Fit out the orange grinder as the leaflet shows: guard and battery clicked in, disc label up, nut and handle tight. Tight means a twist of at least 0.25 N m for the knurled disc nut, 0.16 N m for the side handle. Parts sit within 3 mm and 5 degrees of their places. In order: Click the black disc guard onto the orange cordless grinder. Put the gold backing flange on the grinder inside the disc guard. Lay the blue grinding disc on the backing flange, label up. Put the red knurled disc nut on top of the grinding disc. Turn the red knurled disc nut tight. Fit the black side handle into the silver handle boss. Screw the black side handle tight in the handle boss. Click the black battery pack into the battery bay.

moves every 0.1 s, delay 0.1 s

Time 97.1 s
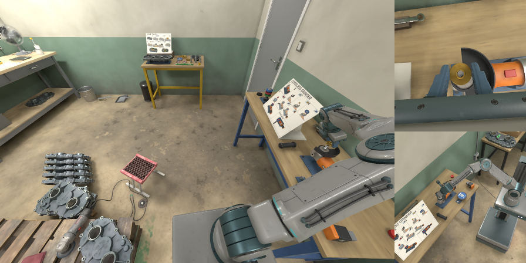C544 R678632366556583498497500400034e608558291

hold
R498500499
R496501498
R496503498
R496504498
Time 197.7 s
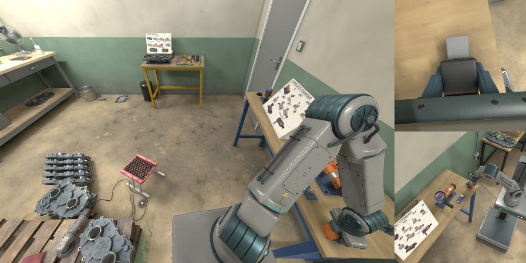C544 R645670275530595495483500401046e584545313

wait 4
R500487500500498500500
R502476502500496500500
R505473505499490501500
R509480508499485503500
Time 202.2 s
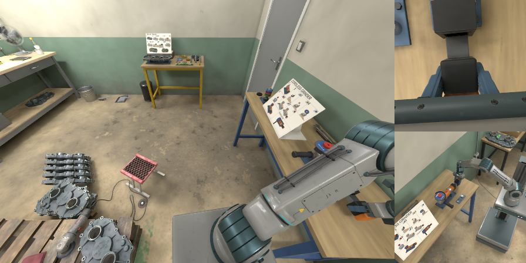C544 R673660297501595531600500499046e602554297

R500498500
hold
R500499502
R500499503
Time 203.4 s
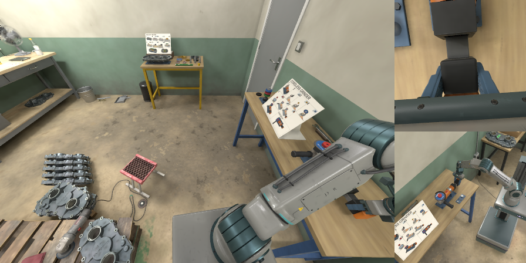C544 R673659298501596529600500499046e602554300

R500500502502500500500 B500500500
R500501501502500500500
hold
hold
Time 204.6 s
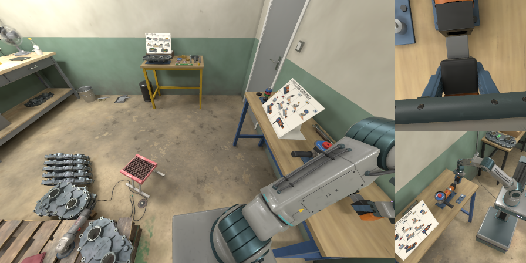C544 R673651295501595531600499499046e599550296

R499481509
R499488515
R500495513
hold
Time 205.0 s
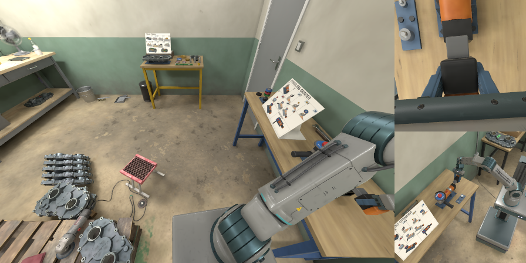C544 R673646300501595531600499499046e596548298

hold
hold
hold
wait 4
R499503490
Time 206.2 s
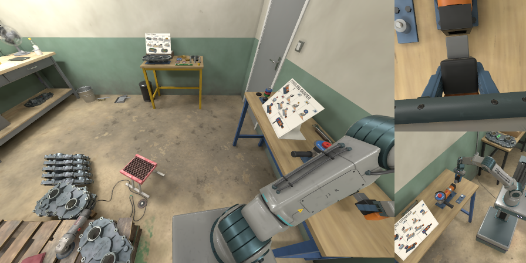C544 R673653295500595531600500500046e600551296

R500519509
R500508506
R499503503
hold
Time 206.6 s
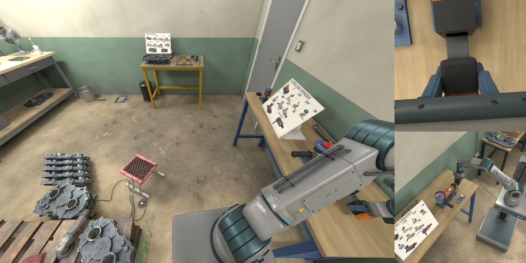C544 R673659297500595531600500500046e602553297

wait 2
R500499501
R500499503
R500499505
R500499506
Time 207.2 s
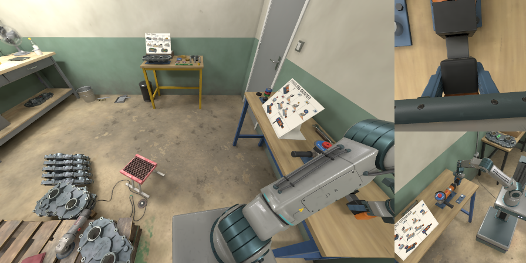C544 R673659298500595531600500500046e602553298

R500499506
R500500507
R500500507
R500500506
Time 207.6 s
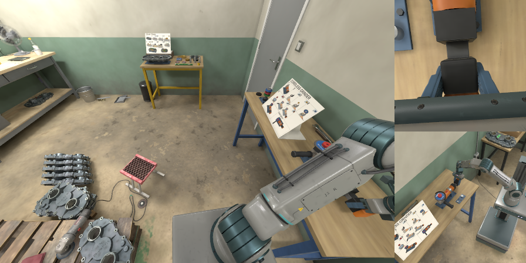C544 R673658300500595531600500500046e601553299

R500500506
R499500506
R499500506
R500500506
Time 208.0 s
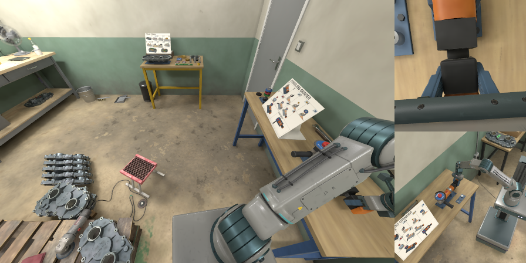C544 R673658303501595531600499500046e601553300

R500500506
R500500506
R500500506
R500500506
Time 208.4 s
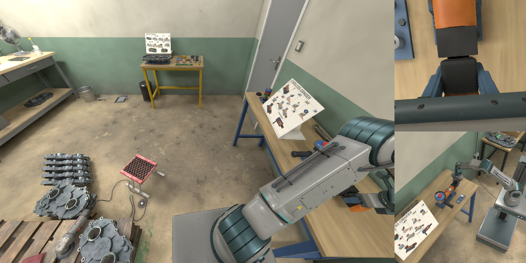C544 R673658305500595531600500500046e601553301

R500500507
R500500509
R500500512
R500500514
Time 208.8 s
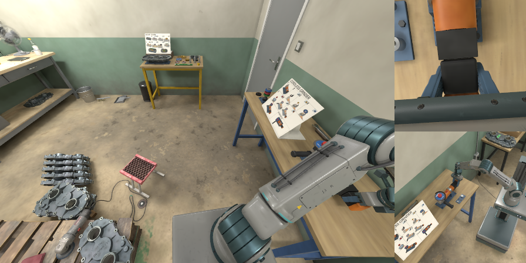C544 R673658306500595531600500500046e600554302

R500501516
R500500518
R499500519
R500500502500500500500 B500500500
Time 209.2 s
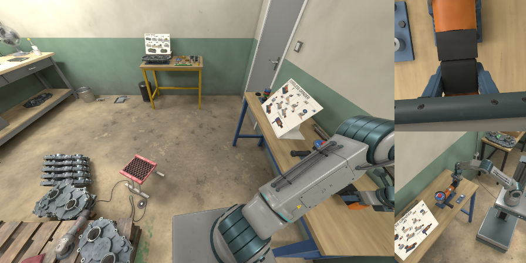C544 R673658307500595530600500500046e600554303

hold
hold
hold
hold
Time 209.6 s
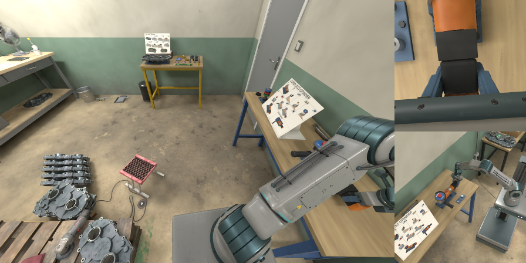C544 R673658306500595531600500500046e600554302

R500500503
hold
R499500501
R499500499
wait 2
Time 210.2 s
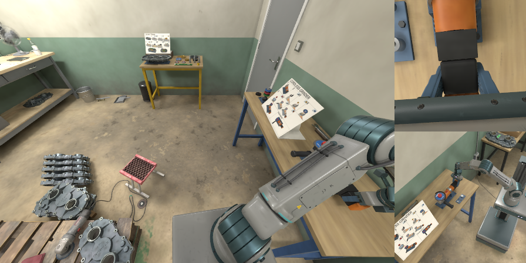C544 R673658306500595531600500500046e600553302

R499500501
R499501502500499500520
hold
R499501502
hold
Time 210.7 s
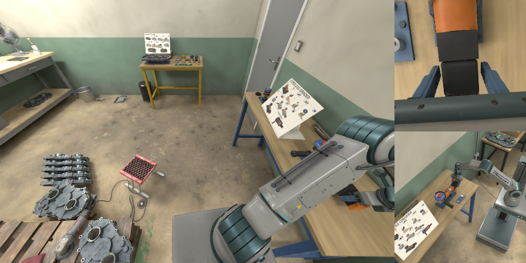C544 R672659306500595531600500501066e600554302

hold
hold
R500487496
R500475492
R499462488
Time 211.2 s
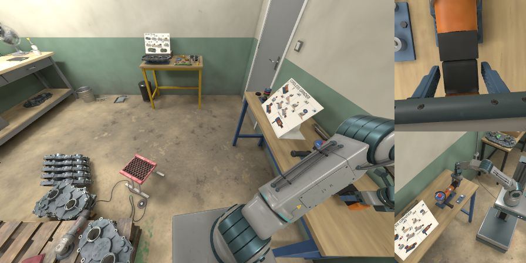C544 R672654305500595531600500500066e599551301

R495459487
R488455490
R480456492
R478464495
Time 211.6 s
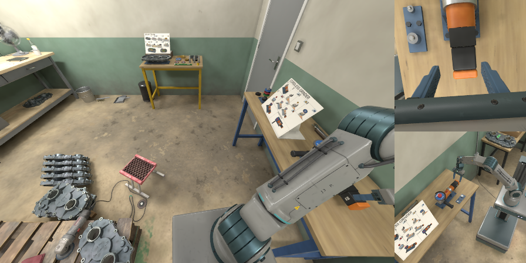C544 R668637301500595531600499501066e590542298

R483474496
R492487499
hold
hold
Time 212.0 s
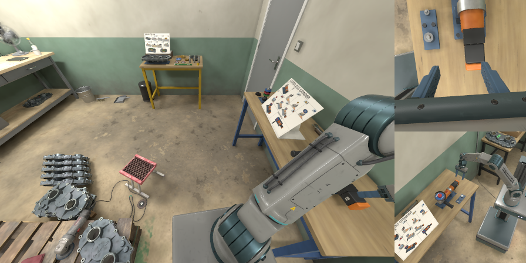C544 R664630300500595531600500500066e585537296

R500501500
hold
hold
hold
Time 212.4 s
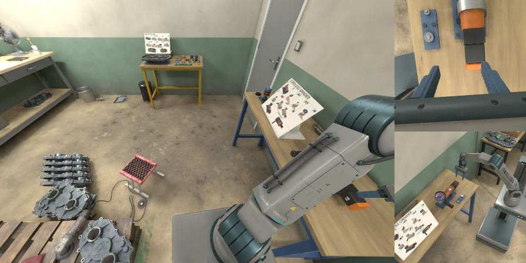C544 R664630300500595530600500501066e585538296

hold
hold
hold
hold
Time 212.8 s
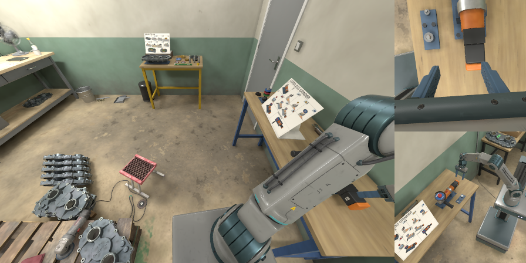C544 R664630300500595530600500501066e585538296

done
